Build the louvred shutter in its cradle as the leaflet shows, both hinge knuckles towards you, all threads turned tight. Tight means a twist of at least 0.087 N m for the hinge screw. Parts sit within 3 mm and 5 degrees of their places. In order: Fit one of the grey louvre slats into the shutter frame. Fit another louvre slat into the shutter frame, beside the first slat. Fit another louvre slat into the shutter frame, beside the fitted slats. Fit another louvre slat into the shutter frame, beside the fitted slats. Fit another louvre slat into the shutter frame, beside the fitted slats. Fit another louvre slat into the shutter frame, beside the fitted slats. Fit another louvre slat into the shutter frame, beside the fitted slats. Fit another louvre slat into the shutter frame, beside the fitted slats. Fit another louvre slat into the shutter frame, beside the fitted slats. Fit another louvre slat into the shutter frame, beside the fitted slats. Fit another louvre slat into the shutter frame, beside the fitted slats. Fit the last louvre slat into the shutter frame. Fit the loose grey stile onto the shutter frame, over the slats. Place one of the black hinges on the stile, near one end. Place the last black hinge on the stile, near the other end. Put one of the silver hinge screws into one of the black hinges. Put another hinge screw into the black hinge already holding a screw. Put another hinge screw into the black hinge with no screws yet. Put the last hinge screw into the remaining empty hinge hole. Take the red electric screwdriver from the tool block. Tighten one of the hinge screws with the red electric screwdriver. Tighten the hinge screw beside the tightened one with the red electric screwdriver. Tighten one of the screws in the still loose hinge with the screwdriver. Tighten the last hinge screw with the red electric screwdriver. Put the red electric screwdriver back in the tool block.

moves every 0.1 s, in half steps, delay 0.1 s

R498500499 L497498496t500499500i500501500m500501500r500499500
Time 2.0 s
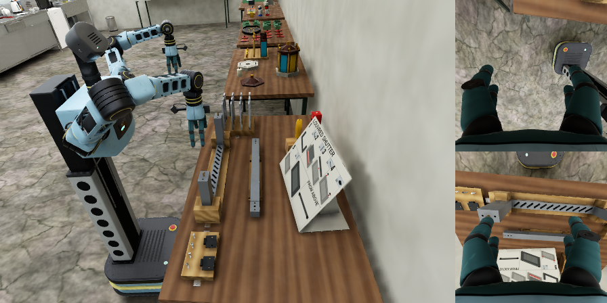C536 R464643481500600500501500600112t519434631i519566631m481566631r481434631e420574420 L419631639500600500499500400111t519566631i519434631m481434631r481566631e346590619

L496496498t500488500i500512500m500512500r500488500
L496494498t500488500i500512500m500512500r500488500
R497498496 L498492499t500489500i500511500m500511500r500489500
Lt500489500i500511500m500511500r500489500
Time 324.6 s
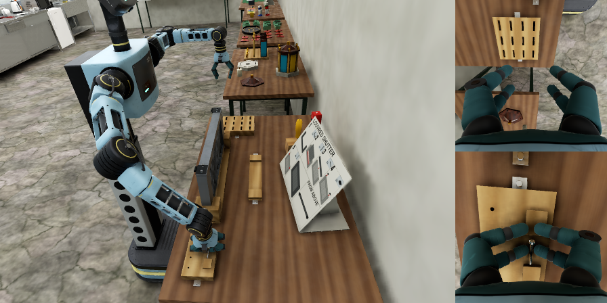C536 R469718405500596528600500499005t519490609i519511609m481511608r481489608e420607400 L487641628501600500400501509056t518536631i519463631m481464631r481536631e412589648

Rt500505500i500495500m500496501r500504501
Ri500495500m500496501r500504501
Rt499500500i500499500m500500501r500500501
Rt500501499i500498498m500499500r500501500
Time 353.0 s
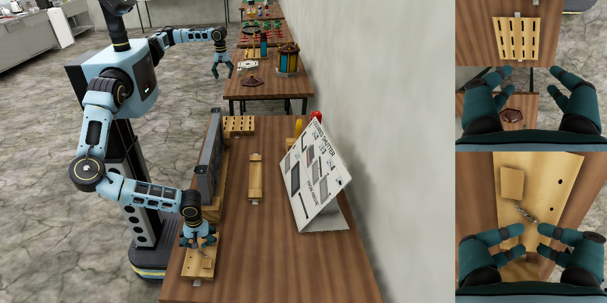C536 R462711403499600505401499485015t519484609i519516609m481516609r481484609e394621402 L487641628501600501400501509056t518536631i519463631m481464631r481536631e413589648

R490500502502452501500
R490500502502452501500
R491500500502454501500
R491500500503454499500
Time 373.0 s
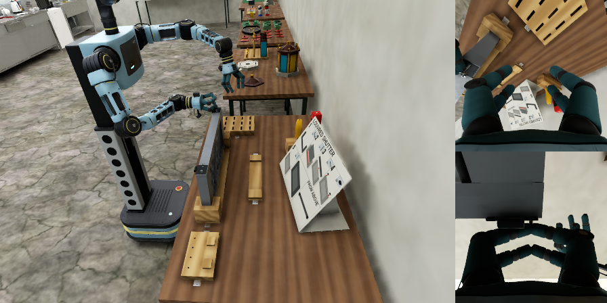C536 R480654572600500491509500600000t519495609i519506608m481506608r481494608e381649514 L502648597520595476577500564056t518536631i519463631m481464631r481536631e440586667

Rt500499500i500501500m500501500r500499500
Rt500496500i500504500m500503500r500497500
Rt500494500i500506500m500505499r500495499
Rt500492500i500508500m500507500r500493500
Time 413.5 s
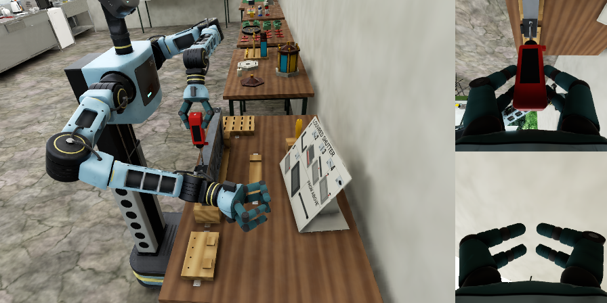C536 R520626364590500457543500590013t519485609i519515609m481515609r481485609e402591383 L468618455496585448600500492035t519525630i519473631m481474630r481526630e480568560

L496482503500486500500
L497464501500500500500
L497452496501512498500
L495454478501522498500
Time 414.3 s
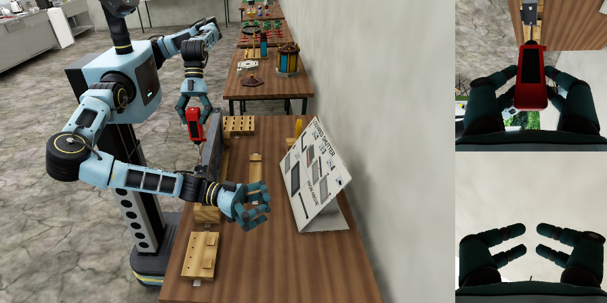C536 R520626363590500457543500590013t519485609i519515609m481515609r481485609e402591383 L468610448492586449599500486035t518525630i519474631m481474630r481526630e478566554

L496502494
hold
L497498505
hold
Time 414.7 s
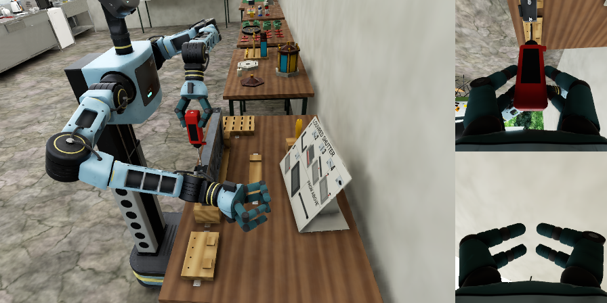C536 R520626364590500457543500590013t519485609i519515609m481515609r481485609e402591383 L467611446491586449599500483035t518525630i519474631m481474630r481526630e478566551

hold
hold
L496498503
L496498503
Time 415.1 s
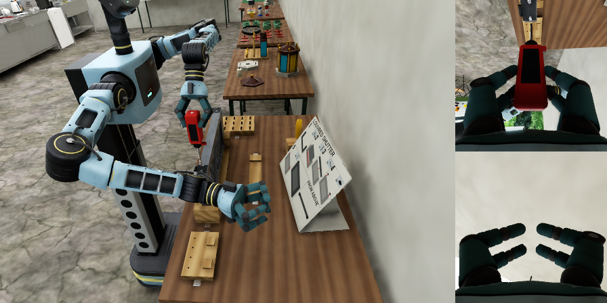C536 R520626363590500457543500590013t519485609i519515609m481515609r481485609e402591383 L467611446491586449599500483035t518525630i519474631m481474630r481526630e478566551

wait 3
L495504506
L493512510497500501500
L493514510
L495512506
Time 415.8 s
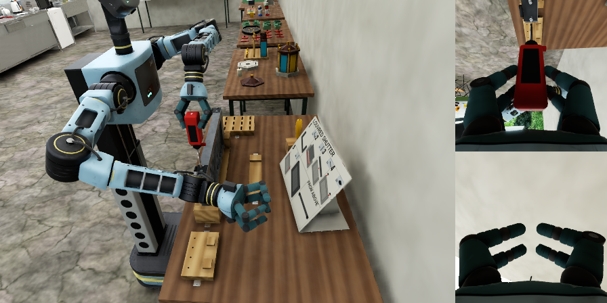C536 R520626363590500457543500590013t519485609i519515609m481515609r481485609e402591383 L467613446491585449599500483035t518525630i519474631m481474630r481526630e478567551

hold
L496502503
hold
hold
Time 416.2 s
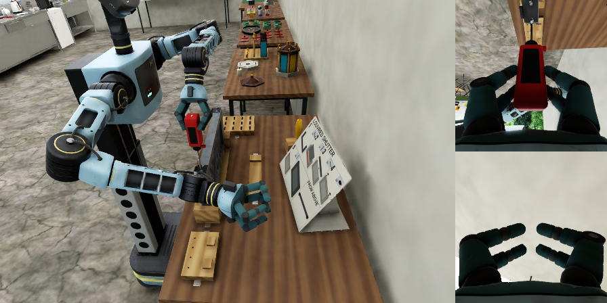C536 R520626363590500457543500590013t519485609i519515609m481515609r481485609e402591383 L467614446491585448599500483035t518525630i519474631m481474630r481526630e478568552

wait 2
L498496504
hold
L498494504
hold
L497496505
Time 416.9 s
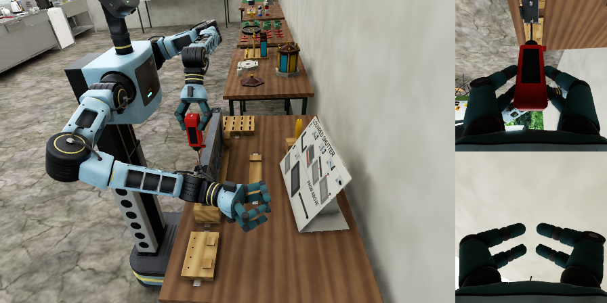C536 R520626363590500457543500590013t519485609i519515609m481515609r481485609e402591383 L467614446491585448599500483035t518525630i519474631m481474630r481526630e478568552

hold
hold
hold
L498500504
L498504504
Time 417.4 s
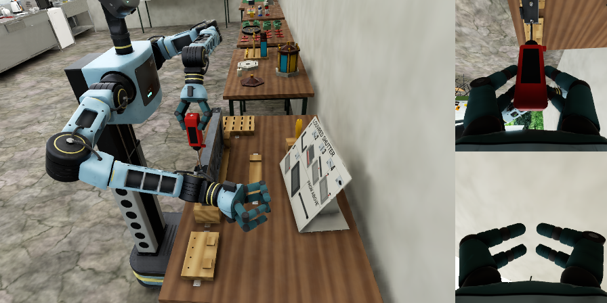C536 R520626364590500457543500590013t519485609i519515609m481515609r481485609e402591383 L467614447491585448599500483035t518525630i519474631m481474630r481526630e479568552

L498508504
L498510504
L498510504
L498508504
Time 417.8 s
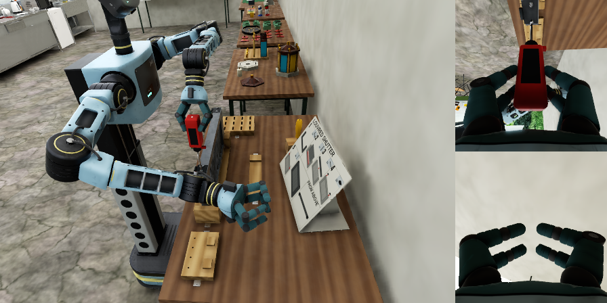C536 R520626364590500457543500590013t519485609i519515609m481515609r481485609e402591383 L467616447491585448599500483035t518525630i519474631m481474630r481526630e479569552

L498506504
hold
hold
L498506504
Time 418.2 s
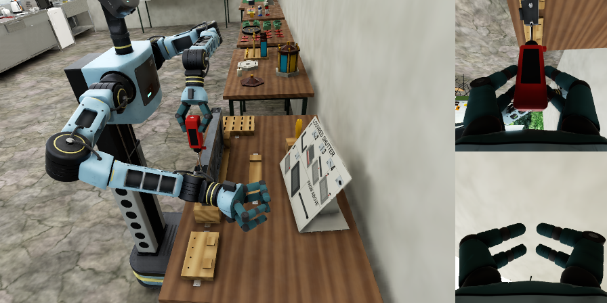C536 R519626364590500457543500590013t519485609i519515609m481515609r481485609e402591383 L467616447491585448599500483035t518525630i519474631m481474630r481526630e479569552

hold
hold
L498508504
hold
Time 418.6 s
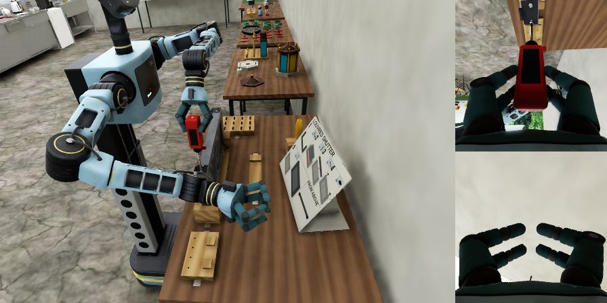C536 R520626364590500457543500590013t519485609i519515609m481515609r481485609e402591383 L467616447491585448599500483035t518525630i519474631m481474630r481526630e479569552

hold
L497508501
L497508501
hold
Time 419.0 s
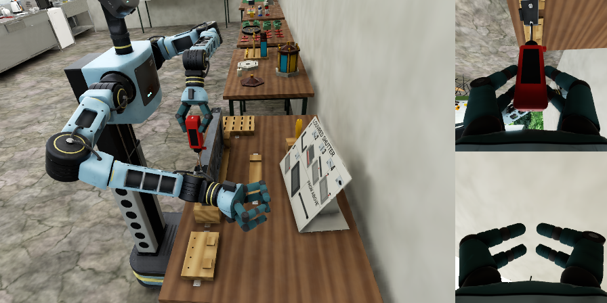C536 R519626364590500457543500590013t519485609i519515609m481515609r481485609e402591383 L467617447491585447599500483035t518525630i519474631m481474630r481526630e479569552

hold
L498510504
hold
hold
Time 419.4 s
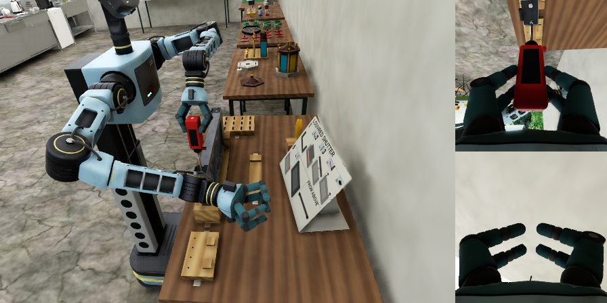C536 R519626364590500457543500590013t519485609i519515609m481515609r481485609e402591383 L467617447491585447599500483035t518525630i519474631m481474630r481526630e479569552

L497510501
hold
L497510501
hold
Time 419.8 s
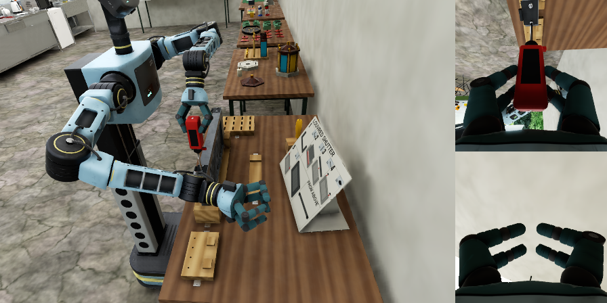C536 R519626364590500457543500590013t519485609i519515609m481515609r481485609e402591383 L467617447491585447599500483035t518525630i519474631m481474630r481526630e479570552

hold
L498510504
hold
L497510501
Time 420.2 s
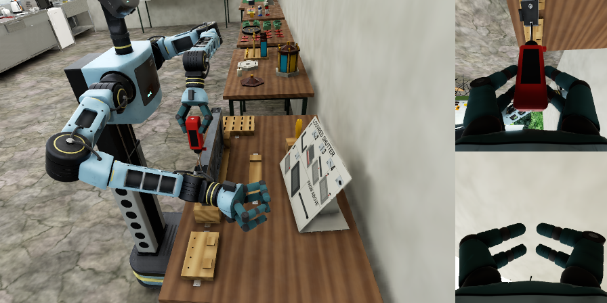C536 R519626364590500457543500590013t519485609i519515609m481515609r481485609e402591383 L467617447491585447599500483035t518525630i519474631m481474630r481526630e479570552

L497510501
L497510501
hold
L496510503
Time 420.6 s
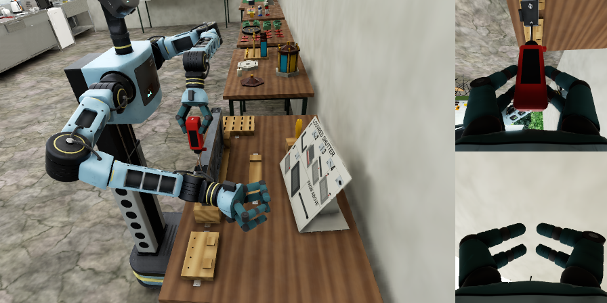C536 R519626364590500457543500590013t519485609i519515609m481515609r481485609e402591383 L467618447491585447599500483035t518525630i519474631m481474630r481526630e479570552

hold
L497510501
hold
hold
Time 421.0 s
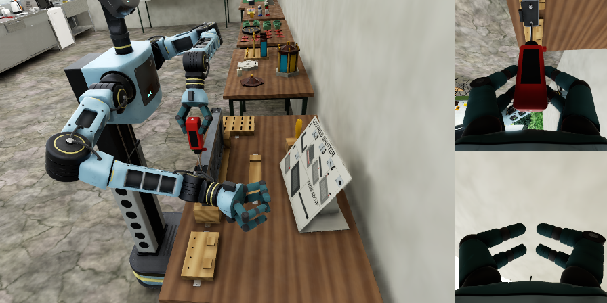C536 R519626364590500457543500590013t519485609i519515609m481515609r481485609e402591383 L467618447491585448599500484035t518525630i519474631m481474630r481526630e479570552

hold
hold
hold
hold
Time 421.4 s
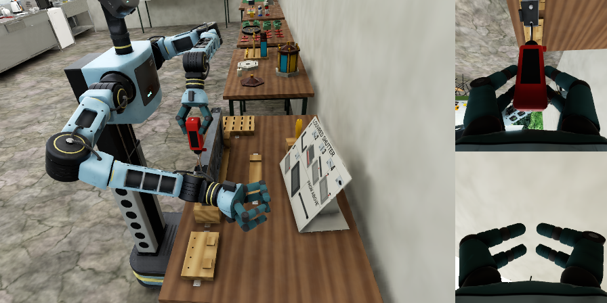C536 R519626364590500457543500590013t519485609i519515609m481515609r481485609e402591383 L467618447491585448599500484035t518525630i519473631m481474630r481526630e479570552

hold
hold
hold
hold
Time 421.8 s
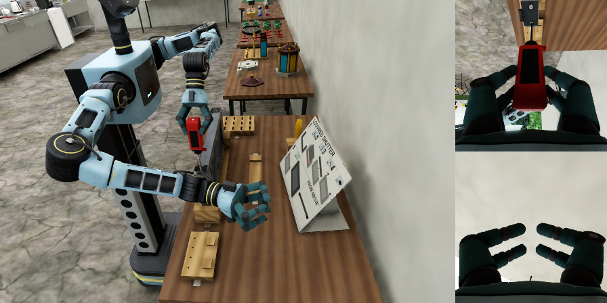C536 R520626364590500457543500590013t519485609i519515609m481515609r481485609e402591383 L467618447492585448599501485035t519524630i519473631m481475630r481526630e479570552

L498502504
L499500502503502499500
L499498502501490498500e495484496
L496496503501480498500
L496490503500478500500
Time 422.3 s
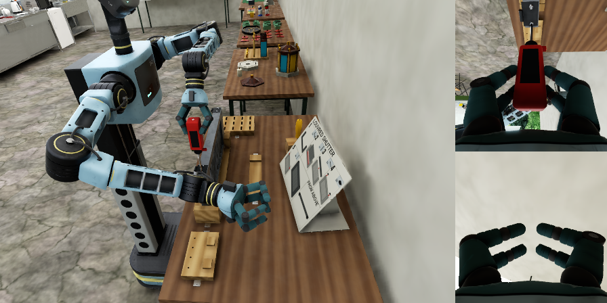C536 R520626364590500457543500590013t519485609i519515609m481515609r481485609e402591383 L467618447494585448599500489035t518525630i519473631m481474630r481526630e479569552

L496480505500484500500
L497456505500484500500
L502436514501482498500
L516436541501474498500e489454532
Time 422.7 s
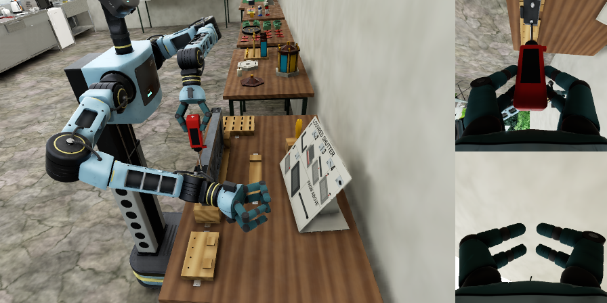C536 R520626363590500457543500590013t519485609i519515609m481515609r481485609e402591383 L467614447499585448600501500035t518525630i519474631m481474630r481526630e478565552

L532450571500468500500e494456564
L548472599500462500500
L558486615500460500500
L561496623500458500500
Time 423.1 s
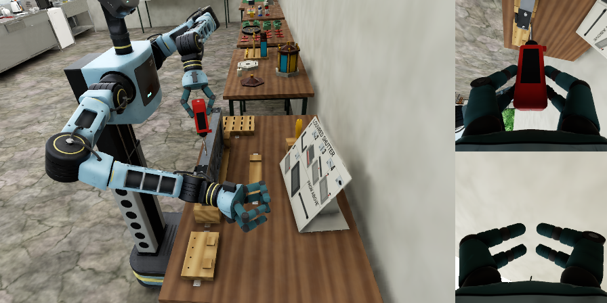C536 R520626363590500457543500590013t519485609i519515609m481515609r481485609e402591383 L473606458510585449598500519035t518525630i519474631m481474630r481526630e476557561

L563500623500458500500e489490606
L563500623502458501500e481490604
L563500623502458501500t501480494i499534485m499533485r499466484
L562500625502456501500
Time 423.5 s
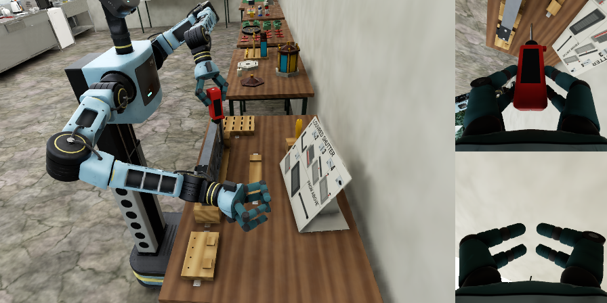C536 R520626364590500457543500590013t519485609i519515609m481515609r481485609e402591383 L485606479522585452590501543035t518525630i519474631m481474630r481526630e475555580

L562500625502456501500
L564500624502456501500e465508585
L563500623502458501500e463512582
L563500623501458498500e460514574
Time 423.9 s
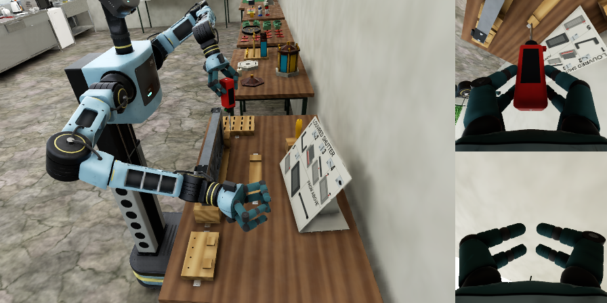C536 R520626364590500457543500590013t519485609i519515609m481515609r481485609e402591383 L496606500533585459577501564035t519525630i519474631m481474630r481526630e470557597

L563500623503456499500e461520572
L563500623503456499500e460520565
L564500624502456501500e461522559
L564500624500456500500e461524552
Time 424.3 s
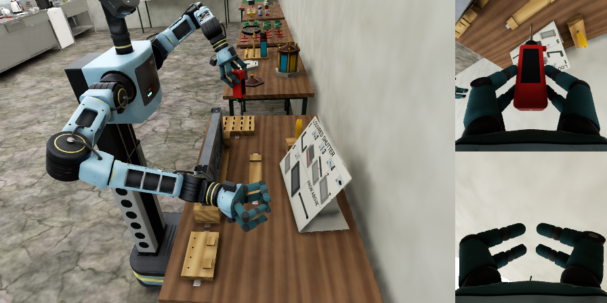C536 R520626364590500457543500590013t519485609i519515609m481515609r481485609e402591383 L509606523543585470556501583035t519525630i519474631m481474630r481526630e461561612

L564500624500456500500e464524547
L564500624502456501500e467522540
L563500623502458501500e471520533
L563500623503456499500e476520526
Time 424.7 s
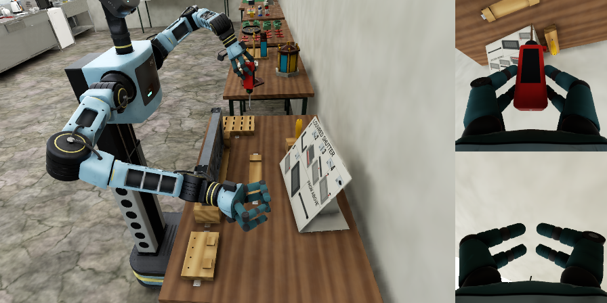C536 R520626364590500457543500590013t519485609i519515609m481515609r481485609e402591383 L519607541548585480536501593035t519525630i519474631m481474630r481526630e456564618

L564500622501456498500e481518522
L564500624503456499500e486514515
L565500622502458501500e490512511
L564500624502458501500e495508506
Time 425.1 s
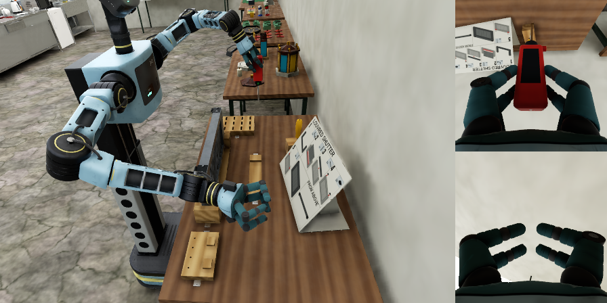C536 R520626364590500457543500590013t519485609i519515609m481515609r481485609e402591383 L531607562551586493512501599035t519525630i519474631m481474630r481526630e452567623

L564500622501456498500
L564498622501456498500
L563500619501456498500
L553500606503462499500
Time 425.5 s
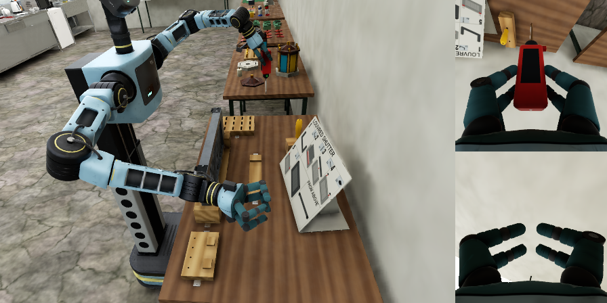C536 R520626364590500457543500590013t519485609i519515609m481515609r481485609e402591383 L543607585551586508484501599035t519525630i519474631m481474630r481526630e452569624

L543500585503470499500
L526498552503482499500
L510496525
hold
